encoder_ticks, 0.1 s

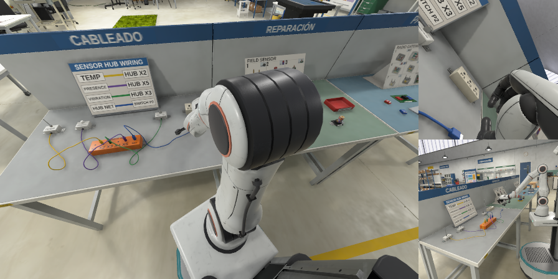R joints 13 -3 141 59 -38 -48, 558 -227 91, 23 -51 -83, 86 -29 42, 12, tips 25 43 154, 25 90 157, 9 62 105, -14 57 94, -30 56 84. Torso joints 447. Base. Camera 5 114 658, 53 -35 -77, -55 -84 0
2199,2018,3657,2723,1621,1504,12,25,43,154,25,90,157,9,62,105,-14,57,94,-30,56,84,447,0,0,2048

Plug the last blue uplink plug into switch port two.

2132,2057,3632,2922,1536,1287,12,25,43,154,25,90,156,9,62,105,-14,57,93,-31,56,85,447,0,0,2048
